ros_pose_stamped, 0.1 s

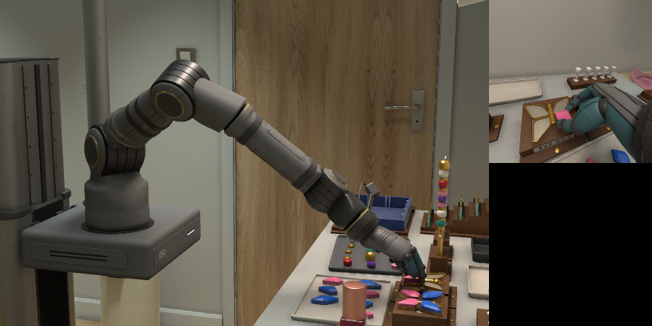R 664 -48 46, 39 42 -82, 73 -69 0, 10, tips 13 23 105, 13 54 106, 5 37 56. Base. Camera 717 -1261 466, -28 94 -18, 96 29 0
pose: {position: {x: 0.6637, y: -0.0477, z: 0.0461}, orientation: {x: -0.875, y: -0.377, z: -0.278, w: 0.122}}
gripper: {position: 0.0103}
thumb: {thumb_x: 0.0130, thumb_y: 0.0228, thumb_z: 0.1047}
index: {index_x: 0.0129, index_y: 0.0544, index_z: 0.1057}
middle: {middle_x: 0.0053, middle_y: 0.0371, middle_z: 0.0562}
base: {forward: 0.0000, left: 0.0000, turn_left: 0.000}

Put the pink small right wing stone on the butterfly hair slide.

pose: {position: {x: 0.6638, y: -0.0477, z: 0.0430}, orientation: {x: -0.874, y: -0.380, z: -0.277, w: 0.123}}
gripper: {position: 0.0000}
thumb: {thumb_x: 0.0132, thumb_y: 0.0279, thumb_z: 0.1036}
index: {index_x: 0.0128, index_y: 0.0499, index_z: 0.1044}
middle: {middle_x: 0.0052, middle_y: 0.0372, middle_z: 0.0559}
base: {forward: -0.0001, left: 0.0000, turn_left: 0.000}
